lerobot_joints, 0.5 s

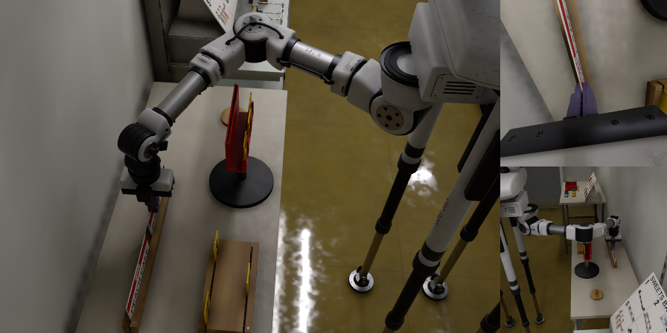R joints 34 94 -101 93 -86 79 -32, 775 105 830, -1 1 -100, -100 2 1, 1. Torso joints 623. Base. Camera 508 808 1845, 4 -64 -77, -100 -6 1
{"j1.pos": 34.4, "j2.pos": 93.8, "j3.pos": -101.0, "j4.pos": 92.5, "j5.pos": -86.1, "j6.pos": 78.8, "j7.pos": -31.7, "grip.pos": 1, "t1.pos": 623.5, "forward.pos": 0.0, "left.pos": 0.0, "turn_left.pos": 0.0}

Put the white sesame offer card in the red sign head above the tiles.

{"j1.pos": 35.0, "j2.pos": 97.1, "j3.pos": -97.9, "j4.pos": 93.1, "j5.pos": -82.8, "j6.pos": 81.7, "j7.pos": -32.0, "grip.pos": 0, "t1.pos": 623.5, "forward.pos": 0.0, "left.pos": 0.0, "turn_left.pos": 0.0}
